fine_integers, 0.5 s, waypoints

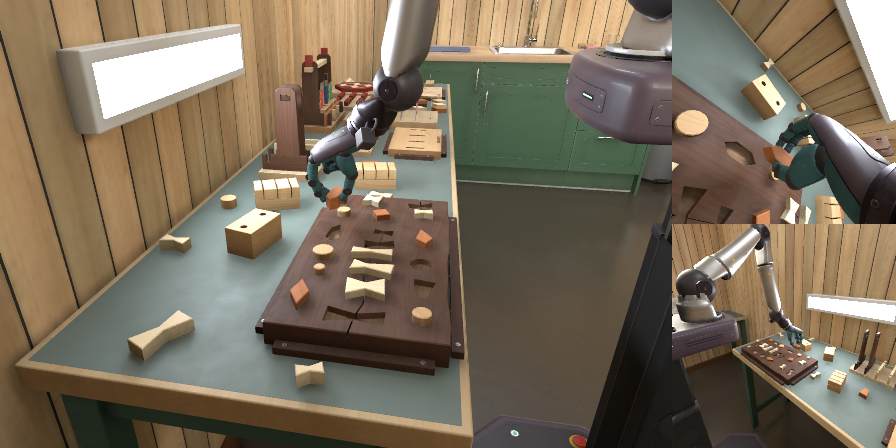R 517 -38 97, -2 -24 -97, 99 -10 1, 19, tips 15 30 123, 24 64 125, 6 65 125, -10 43 56, -22 42 51. Base. Camera 354 763 429, 18 -88 -43, -98 -19 -1
51657,-3770,9695,22002,19873,-2607,1940,1515,2987,12343,2383,6397,12502,591,6457,12463,-1003,4332,5572,-2185,4200,5112,0,0,0

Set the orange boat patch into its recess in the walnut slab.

50897,1072,7703,22306,19569,-2678,453,1617,4283,12030,2294,5761,12338,632,5870,12251,-1016,4361,5549,-2117,4115,5197,3,10,-1
